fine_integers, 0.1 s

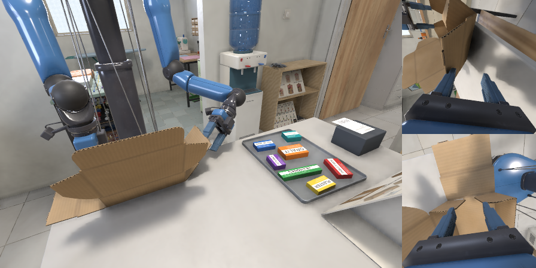R 452 -114 873, 2 -1 -100, -100 2 -2, 62. L 458 251 853, 42 -76 -49, -1 54 -84, 59. Base. Camera 990 6 1234, -80 32 -51, 40 92 -5
45164,-11350,87279,-21940,22366,-300,6225,45826,25052,85264,-3086,24126,-13135,5949,0,0,0

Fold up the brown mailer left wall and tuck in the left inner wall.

45041,-10522,84824,-22002,22424,8,3446,46099,25056,85125,-3103,24171,-13135,5950,10,11,4
